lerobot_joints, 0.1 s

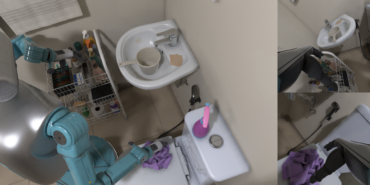R joints -25 13 19 94 11 -30 19, 263 -449 130, 0 0 -100, 87 -50 0, 96, tips 15 -12 123, 21 106 124, 4 106 125. L joints 73 24 -64 142 43 -115 77, 375 55 529, 0 0 -100, -97 26 0, 96, tips 15 12 123, 21 -106 124, 4 -106 125. Torso joints 260. Camera 9 -618 1396, 38 30 -88, 46 -88 -10
{"right_j1.pos": -24.6, "right_j2.pos": 13.1, "right_j3.pos": 19.5, "right_j4.pos": 94.5, "right_j5.pos": 11.1, "right_j6.pos": -30.2, "right_j7.pos": 19.1, "right_grip.pos": 100, "right_thumb_x.pos": 15.2, "right_thumb_y.pos": -12.2, "right_thumb_z.pos": 122.8, "right_index_x.pos": 20.6, "right_index_y.pos": 105.8, "right_index_z.pos": 124.2, "right_middle_x.pos": 4.1, "right_middle_y.pos": 106.3, "right_middle_z.pos": 125.0, "left_j1.pos": 72.6, "left_j2.pos": 23.8, "left_j3.pos": -64.4, "left_j4.pos": 141.6, "left_j5.pos": 43.3, "left_j6.pos": -115.0, "left_j7.pos": 76.8, "left_grip.pos": 100, "left_thumb_x.pos": 15.2, "left_thumb_y.pos": 12.0, "left_thumb_z.pos": 123.1, "left_index_x.pos": 21.2, "left_index_y.pos": -105.7, "left_index_z.pos": 124.2, "left_middle_x.pos": 4.1, "left_middle_y.pos": -106.2, "left_middle_z.pos": 125.3, "t1.pos": 259.9}

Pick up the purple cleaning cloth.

{"right_j1.pos": -22.8, "right_j2.pos": 13.0, "right_j3.pos": 18.7, "right_j4.pos": 90.1, "right_j5.pos": 10.7, "right_j6.pos": -27.3, "right_j7.pos": 18.7, "right_grip.pos": 100, "right_thumb_x.pos": 15.3, "right_thumb_y.pos": -12.3, "right_thumb_z.pos": 122.8, "right_index_x.pos": 20.4, "right_index_y.pos": 105.1, "right_index_z.pos": 124.1, "right_middle_x.pos": 4.1, "right_middle_y.pos": 106.5, "right_middle_z.pos": 125.0, "left_j1.pos": 72.6, "left_j2.pos": 23.8, "left_j3.pos": -64.4, "left_j4.pos": 141.6, "left_j5.pos": 43.3, "left_j6.pos": -115.0, "left_j7.pos": 76.8, "left_grip.pos": 100, "left_thumb_x.pos": 15.2, "left_thumb_y.pos": 12.0, "left_thumb_z.pos": 123.1, "left_index_x.pos": 21.2, "left_index_y.pos": -105.7, "left_index_z.pos": 124.2, "left_middle_x.pos": 4.1, "left_middle_y.pos": -106.2, "left_middle_z.pos": 125.3, "t1.pos": 259.9}
